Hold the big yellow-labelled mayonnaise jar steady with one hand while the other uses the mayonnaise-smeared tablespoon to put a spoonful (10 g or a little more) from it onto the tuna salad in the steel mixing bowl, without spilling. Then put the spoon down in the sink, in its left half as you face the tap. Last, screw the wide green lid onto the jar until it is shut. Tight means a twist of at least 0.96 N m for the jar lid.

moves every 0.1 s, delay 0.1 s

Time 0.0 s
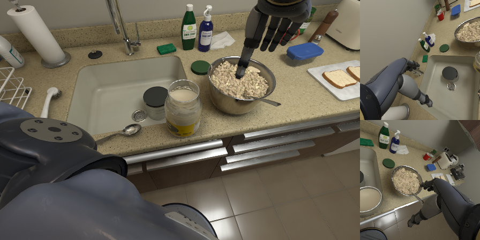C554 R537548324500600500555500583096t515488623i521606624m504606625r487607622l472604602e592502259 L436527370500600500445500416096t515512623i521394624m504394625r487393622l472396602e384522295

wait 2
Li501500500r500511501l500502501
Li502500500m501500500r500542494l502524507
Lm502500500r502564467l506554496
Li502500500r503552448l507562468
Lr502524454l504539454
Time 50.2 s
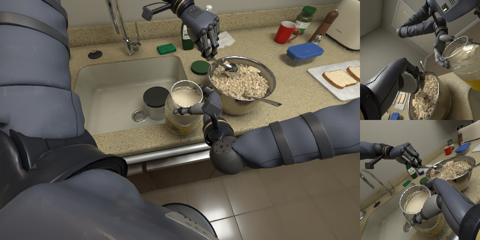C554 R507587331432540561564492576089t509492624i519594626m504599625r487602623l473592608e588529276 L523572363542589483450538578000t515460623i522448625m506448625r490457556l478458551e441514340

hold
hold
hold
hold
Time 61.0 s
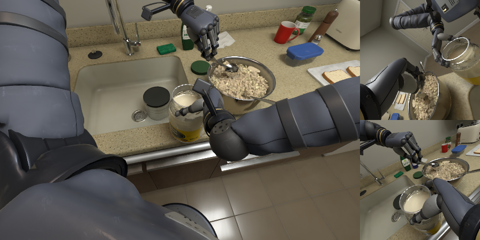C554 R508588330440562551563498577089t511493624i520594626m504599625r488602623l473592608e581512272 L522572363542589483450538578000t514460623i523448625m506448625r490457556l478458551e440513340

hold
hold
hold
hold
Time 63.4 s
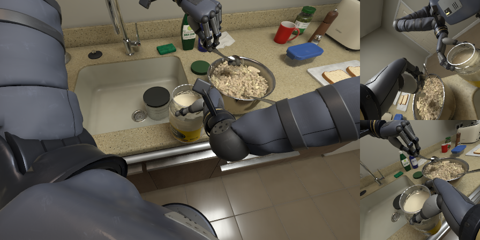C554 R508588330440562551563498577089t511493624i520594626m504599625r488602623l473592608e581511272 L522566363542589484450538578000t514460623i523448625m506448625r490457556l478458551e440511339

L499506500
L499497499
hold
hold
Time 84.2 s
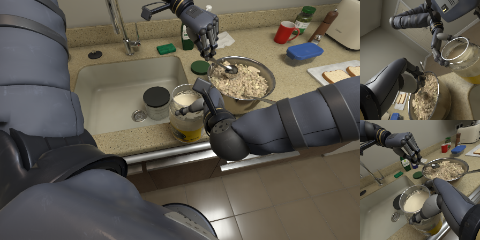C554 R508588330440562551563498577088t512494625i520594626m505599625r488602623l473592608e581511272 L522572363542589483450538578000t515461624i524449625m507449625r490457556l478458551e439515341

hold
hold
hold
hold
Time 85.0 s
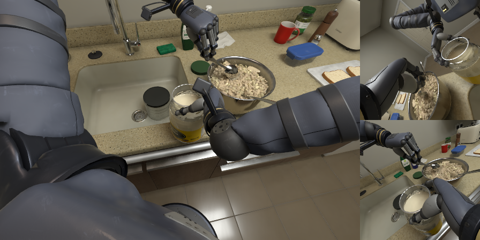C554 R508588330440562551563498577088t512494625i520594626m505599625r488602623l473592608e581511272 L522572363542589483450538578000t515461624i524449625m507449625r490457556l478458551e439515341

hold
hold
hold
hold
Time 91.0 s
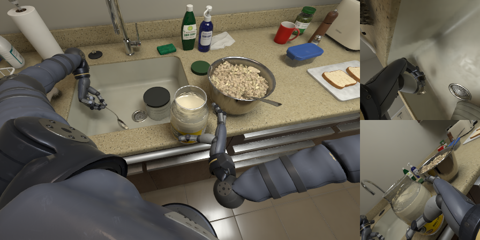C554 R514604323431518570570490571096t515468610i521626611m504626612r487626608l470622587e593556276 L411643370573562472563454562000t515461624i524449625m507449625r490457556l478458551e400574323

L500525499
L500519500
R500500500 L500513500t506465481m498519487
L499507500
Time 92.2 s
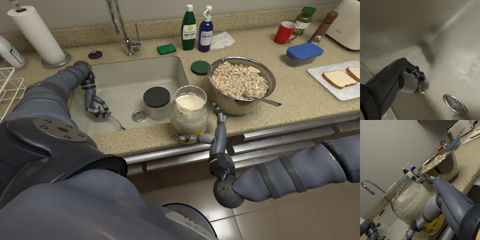C554 R514604323431518570570490571096t515468610i521626611m504626612r487626608l470622587e593556276 L410656370572563471564453561000t515461624i524449625m506449625r490457556l478458551e408582326

hold
hold
hold
hold
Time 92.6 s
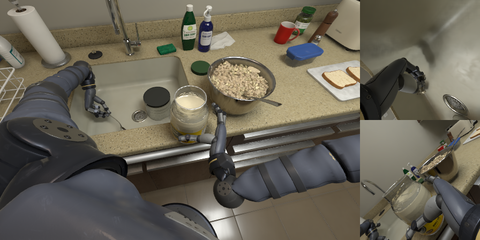C554 R514604323431518570570490571096t515468610i521626611m504626612r487626608l470622587e593556277 L410656370572563471564453561000t515461624i524449625m506449625r490457556l478458551e408582326

hold
hold
hold
hold
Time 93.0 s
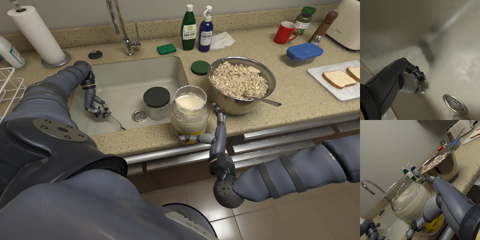C554 R514604323431518570570490571096t515468610i521626611m504626612r487626608l470622587e593556277 L410656370572563471564453561000t515461624i524449625m506449625r490457556l478458551e408582326

hold
hold
hold
Lt506465481m499518488
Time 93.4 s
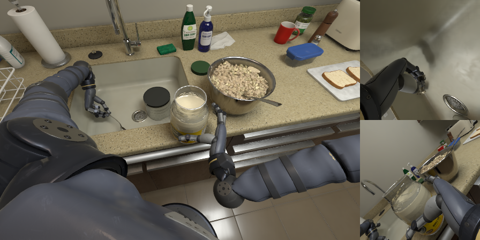C554 R514604323431518570570490571096t515468610i521626611m504626612r487626608l470622587e593556277 L410656370572563471564453561000t515461624i524449625m506449625r490457556l478458551e408582326

hold
hold
hold
hold
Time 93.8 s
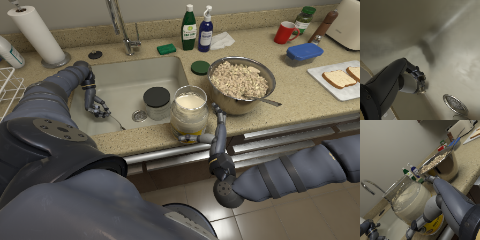C554 R514604323431518570570490571096t515468610i521626611m504626612r487626608l470622587e593556276 L410656370572563471564453561000t515461624i524449625m506449625r490457556l478458551e408582326

hold
hold
hold
hold
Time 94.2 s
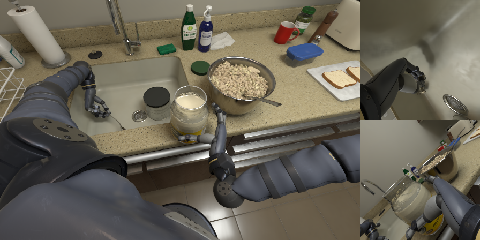C554 R514604323431518570570490571096t515468610i521626611m504626612r487626608l470622587e593556276 L410656370572563471564453561000t515461624i524449625m506449625r490457556l478458551e408582326

hold
hold
hold
hold
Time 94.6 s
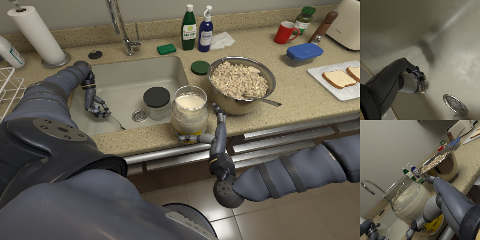C554 R514604323431518570570490571096t515468610i521626611m504626612r487626608l470622587e593556277 L410656370572563471564453561000t515461624i524449625m506449625r490457556l478458551e408582326

hold
hold
hold
hold
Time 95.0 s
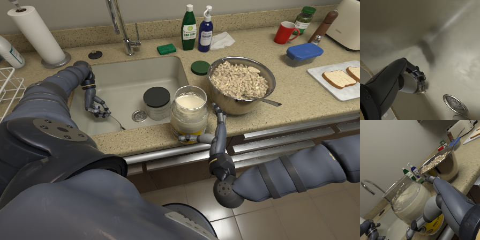C554 R514604323431518570570490571096t515468610i521626611m504626612r487626608l470622587e593556277 L410656370572563471564453561000t515461624i524449625m506449625r490457556l478458551e408582326

hold
hold
hold
hold
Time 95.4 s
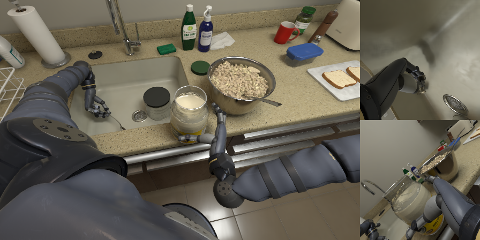C554 R514604323431518570570490571096t515468610i521626611m504626612r487626608l470622587e593556277 L410656370572563471564453561000t515461624i524449625m506449625r490457556l478458551e408582326

hold
hold
L500502499
L500504500
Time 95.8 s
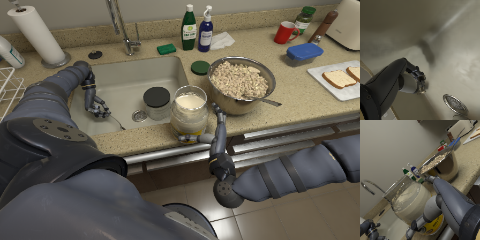C554 R514604323431518570570490571096t515468610i521626611m504626612r487626608l470622587e593556277 L410656370572563471564453561000t515461624i524449625m506449625r490457556l478458551e408582326

L501506500
L501507500
L501508499
L500508500
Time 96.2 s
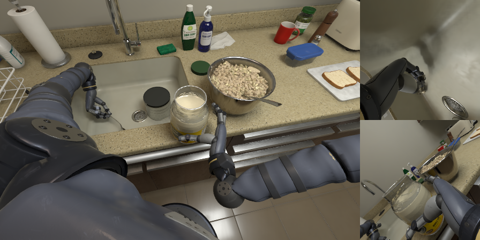C554 R514604323431518570570490571096t515468610i521626611m504626612r487626608l470622587e593556276 L410659370573563471564453561000t515461624i524449625m506449625r490457556l478458551e410583327

L500507500
L500505500
hold
hold
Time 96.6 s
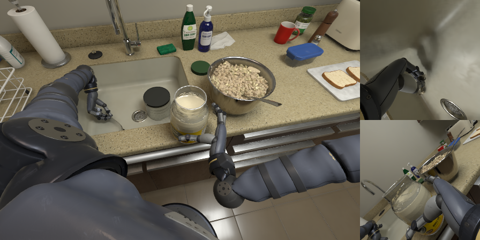C554 R514604323431518570570490571096t515468610i521626611m504626612r487626608l470622587e593556276 L410662370573562471564453561000t515461624i524449625m506449625r490457556l478458551e413585329

hold
Lt505468484i495517492m499516490
Lt502485494i498508497m500508496
Lt500501500i500499500m500499500
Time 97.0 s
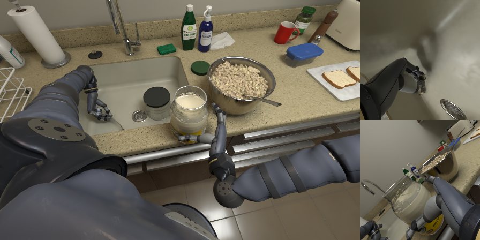C554 R514604323431518570570490571096t515468610i521626611m504626612r487626608l470622587e593556277 L410662370573562471564453561000t515461624i524449625m506449625r490457556l478458551e414585329

Lt500502500i500498500m500498500
Lt500502500i500497500m499497500
Lt500503500i500496500m500497500
Lt500509500i500490500m500489500r500501502l500501501
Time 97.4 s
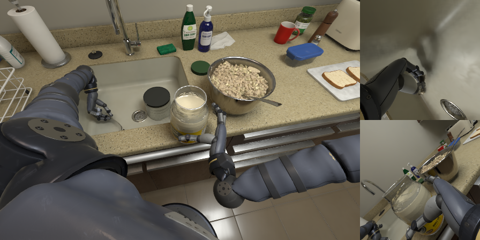C554 R514604323431518570570490571096t515468610i521626611m504626612r487626608l470622587e593556277 L410662370573562471564453561002t515464624i524446625m506446626r490457556l478458551e414585329

Lt500517500i500485500m500482499r500502506l501502505
Lt500519500i500482500m500479499r500501505l500501504
Lt500513500i499485500m500485500r500501503l500500505
Lr500502504l500501504
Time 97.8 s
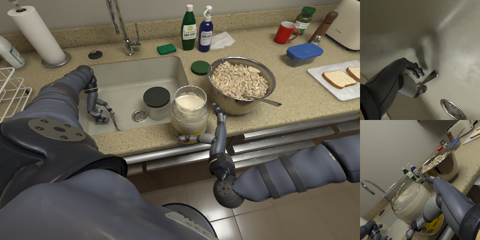C554 R514604323431518570570490571096t515468610i521626611m504626612r487626608l470622587e593556277 L410662370573563471564453561032t515478624i524432625m506429625r490459560l478460554e414585329

Ll501501504
hold
Lr500500502
hold
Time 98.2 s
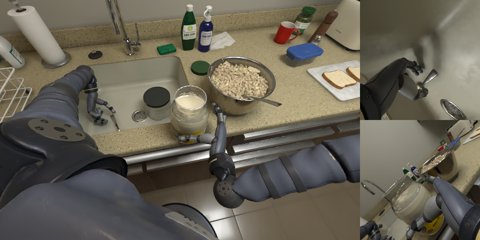C554 R514604323431518570570490571096t515468610i521626611m504626612r487626608l470622587e593556277 L410662370573563471564453561047t515484624i523423625m506422625r490461564l479461559e414585329

Ll500500501
Lr500499501
hold
hold
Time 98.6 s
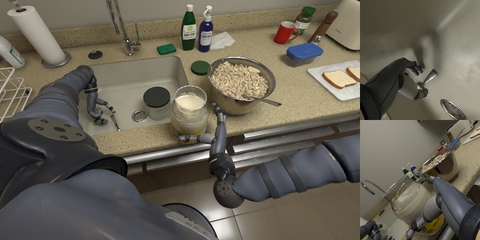C554 R514604323431518570570490571096t515468610i521626611m504626612r487626608l470622587e593556277 L410662370573563471564453561047t515484624i523423625m506422625r490460565l478461560e414585329

hold
hold
hold
hold
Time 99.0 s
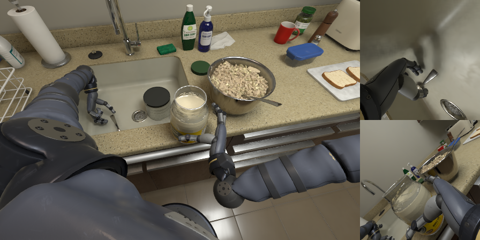C554 R514604323431518570570490571096t515468610i521626611m504626612r487626608l470622587e593556277 L410662370573563471564453561047t515484624i523423625m506422625r490460566l478461560e414585329

L500497500
L498492500
L497485501
L496480501
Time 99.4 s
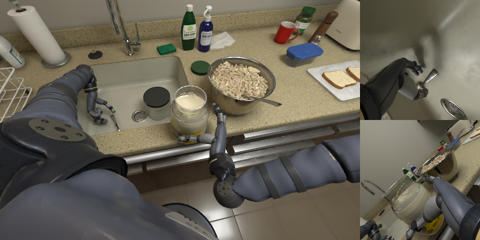C554 R514604323431518570570490571096t515468610i521626611m504626612r487626608l470622587e593556276 L410660370572563471564453561047t515484624i523423625m506422625r490460566l478461560e412584328

L498471499
L501461495
L503454492
L504452491
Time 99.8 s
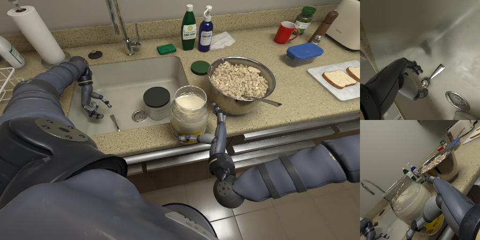C554 R514604323431518570570490571096t515468610i521626611m504626612r487626608l470622587e593556276 L409648369572563471564454561047t515484624i523423625m506422625r490460566l478461560e402577324

L505459492
L504469494
L502482497
L501493499
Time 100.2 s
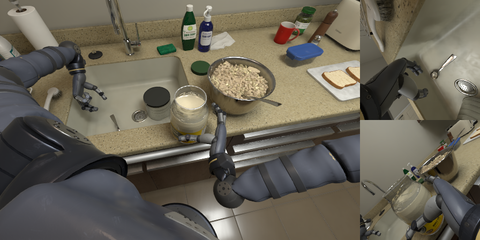C554 R514604323431517570570490571096t515468610i521626611m504626612r487626608l470622587e593556277 L411631366572563471565454561047t515484624i523423625m506422625r490460566l478461560e393563319

L500499500
hold
L500500500
hold
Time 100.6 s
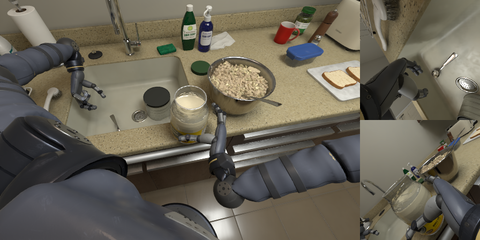C554 R514604323431518570570490571096t515468610i521626611m504626612r487626608l470622587e593556276 L411629366573563471564453561047t515484624i523423625m506422625r490460566l478461560e393562319

hold
hold
hold
hold
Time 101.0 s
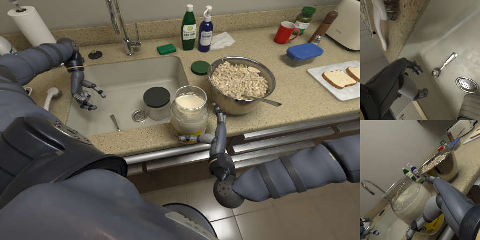C554 R514604323431518570570490571096t515468610i521626611m504626612r487626608l470622587e593556277 L411629366573563471564453561047t515484624i523423625m506422625r490460566l478461560e393562319

hold
hold
hold
hold
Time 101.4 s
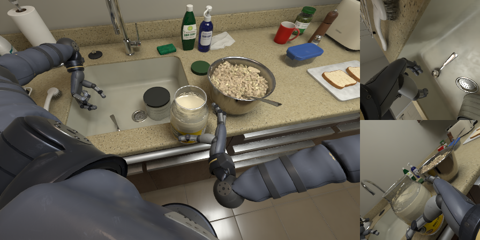C554 R514604323431518570570490571096t515468610i521626611m504626612r487626608l470622587e593556277 L411629366573563471564453561047t515484624i523423625m506422625r490460566l478461560e393562319

hold
hold
hold
hold
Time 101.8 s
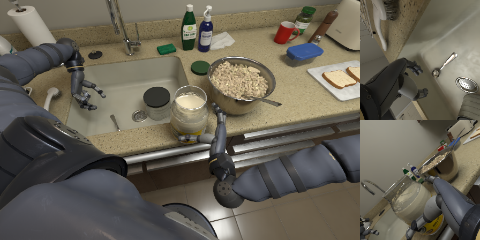C554 R514604323431518570570490571096t515468610i521626611m504626612r487626608l470622587e593556277 L411629366573563471564453561047t515484624i523423625m506422625r490460566l478461560e393562319

hold
hold
hold
hold
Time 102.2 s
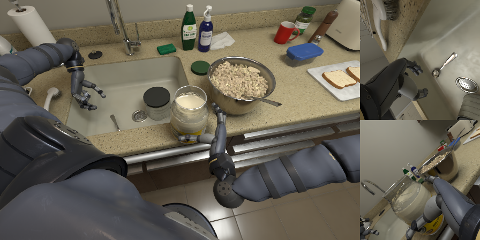C554 R514604323431518570570490571096t515468610i521626611m504626612r487626608l470622587e593556277 L411629366573563471564453561047t515484624i523423625m506422625r490460566l478461560e393562319

hold
hold
hold
hold
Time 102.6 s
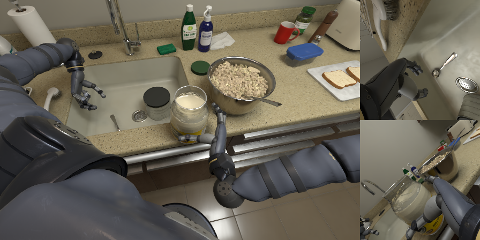C554 R514604323431518570570490571096t515468610i521626611m504626612r487626608l470622587e593556277 L411629366573563471564453561047t515484624i523423625m506422625r490460566l478461560e393562319

hold
hold
hold
hold
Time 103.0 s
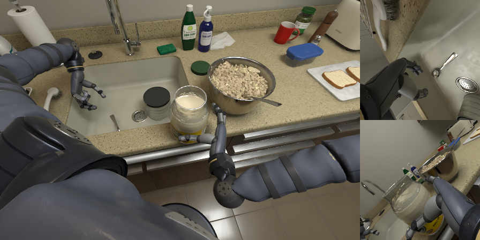C554 R514604323431518570570490571096t515468610i521626611m504626612r487626608l470622587e593556277 L411629366573563471564453561047t515484624i523423625m506422625r490460566l478461560e393562319

hold
hold
hold
hold
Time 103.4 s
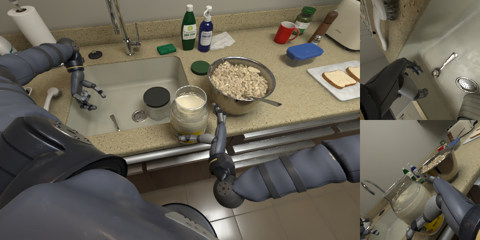C554 R514604323431518570570490571096t515468610i521626611m504626612r487626608l470622587e593556277 L411629366573563471564453561047t515484624i523423625m506422625r490460566l478461560e393562319

hold
hold
hold
hold
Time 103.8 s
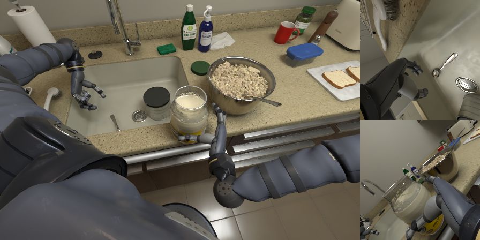C554 R514604323431518570570490571096t515468610i521626611m504626612r487626608l470622587e593556277 L411629366573563471564453561047t515484624i523423625m506422625r490460566l478461560e393562319

hold
hold
hold
hold
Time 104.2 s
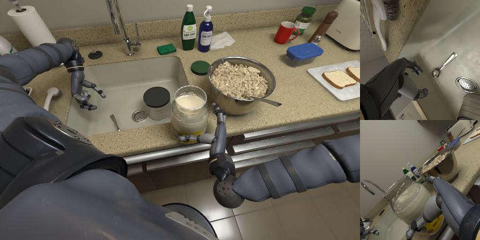C554 R514604323431518570570490571096t515468610i521626611m504626612r487626608l470622587e593556277 L411629366573563471564453561047t515484624i523423625m506422625r490460566l478461560e393562319

hold
hold
hold
hold
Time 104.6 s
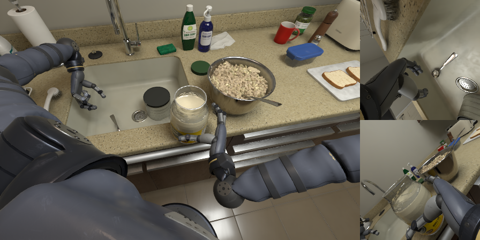C554 R514604323431518570570490571096t515468610i521626611m504626612r487626608l470622587e593556277 L411629366573563471564453561047t515484624i523423625m506422625r490460566l478461560e393562319

hold
hold
hold
hold
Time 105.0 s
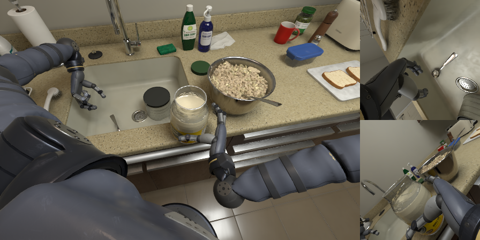C554 R514604323431518570570490571096t515468610i521626611m504626612r487626608l470622587e593556277 L411629366573563471564453561047t515484624i523423625m506422625r490460566l478461560e393562319

hold
hold
hold
hold
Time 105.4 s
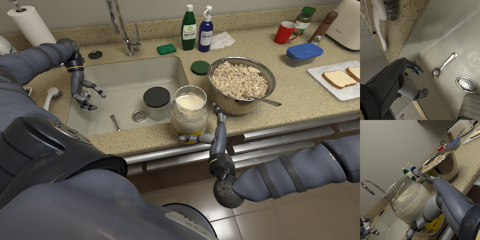C554 R514604323431518570570490571096t515468610i521626611m504626612r487626608l470622587e593556277 L411629366573563471564453561047t515484624i523423625m506422625r490460566l478461560e393562319

hold
hold
hold
hold
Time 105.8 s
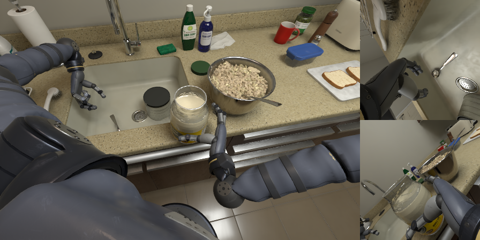C554 R514604323431518570570490571096t515468610i521626611m504626612r487626608l470622587e593556277 L411629366573563471564453561047t515484624i523423625m506422625r490460566l478461560e393562319

hold
hold
hold
hold
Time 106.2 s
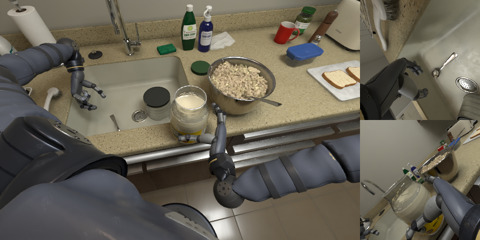C554 R514604323431518570570490571096t515468610i521626611m504626612r487626608l470622587e593556277 L411629366573563471564453561047t515484624i523423625m506422625r490460566l478461560e393562319

hold
hold
hold
hold
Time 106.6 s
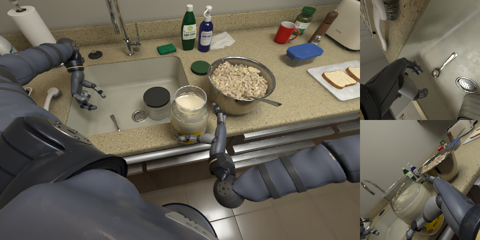C554 R514604323431518570570490571096t515468610i521626611m504626612r487626608l470622587e593556277 L411629366573563471564453561047t515484624i523423625m506422625r490460566l478461560e393562319

hold
hold
hold
hold
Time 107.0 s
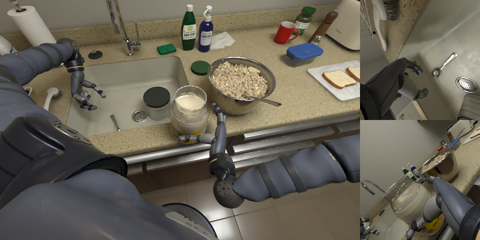C554 R514604323431518570570490571096t515468610i521626611m504626612r487626608l470622587e593556277 L411629366573563471564453561047t515484624i523423625m506422625r490460566l478461560e393562319

hold
hold
hold
hold
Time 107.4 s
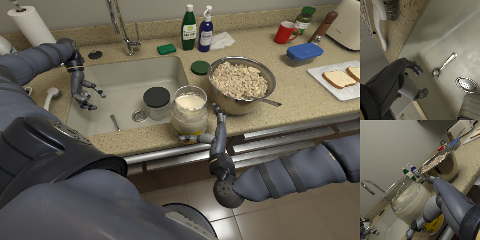C554 R514604323431518570570490571096t515468610i521626611m504626612r487626608l470622587e593556277 L411629366573563471564453561047t515484624i523423625m506422625r490460566l478461560e393562319

hold
hold
hold
hold
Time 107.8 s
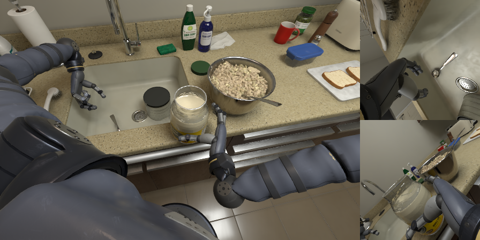C554 R514604323431518570570490571096t515468610i521626611m504626612r487626608l470622587e593556277 L411629366573563471564453561047t515484624i523423625m506422625r490460566l478461560e393562319

hold
hold
hold
hold
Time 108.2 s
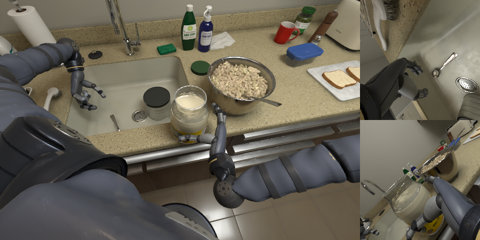C554 R514604323431518570570490571096t515468610i521626611m504626612r487626608l470622587e593556277 L411629366573563471564453561047t515484624i523423625m506422625r490460566l478461560e393562319

hold
hold
hold
hold
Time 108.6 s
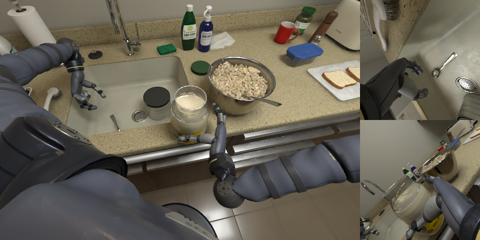C554 R514604323431518570570490571096t515468610i521626611m504626612r487626608l470622587e593556277 L411629366573563471564453561047t515484624i523423625m506422625r490460566l478461560e393562319

hold
hold
hold
hold
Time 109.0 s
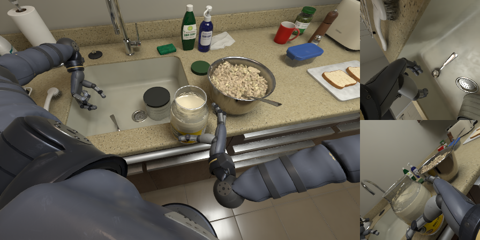C554 R514604323431518570570490571096t515468610i521626611m504626612r487626608l470622587e593556277 L411629366573563471564453561047t515484624i523423625m506422625r490460566l478461560e393562319

hold
hold
hold
hold
